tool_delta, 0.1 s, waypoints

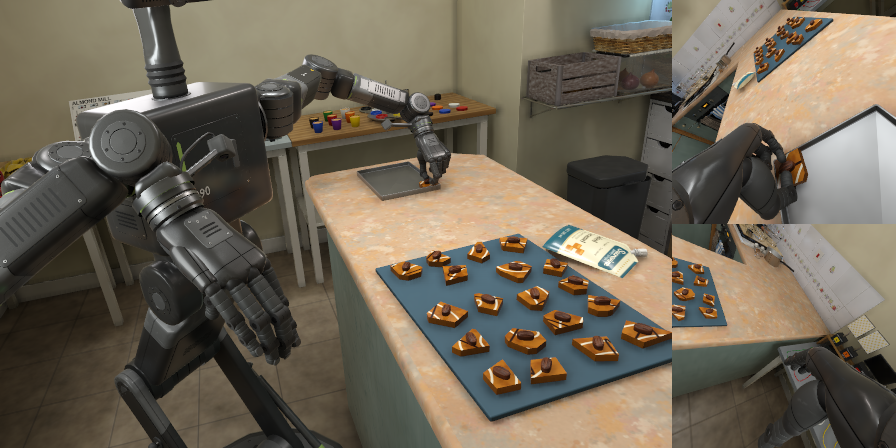R -131 325 462, 0 100 0, 82 0 -58, 96, tips 15 -12 123, 21 106 124, 4 106 125, -13 107 122, -28 104 102. L 217 532 1366, 0 100 0, -36 0 93, 6, tips 18 -31 107, 19 -59 109, 6 -45 62, -10 -43 56, -22 -41 51. Base. Camera 1458, -4 42 91, 99 10 0

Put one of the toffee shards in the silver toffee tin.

R500500500500500500500 L500500491500500501509t499508500i499491500m500501504r500502504l500501503 B500500500
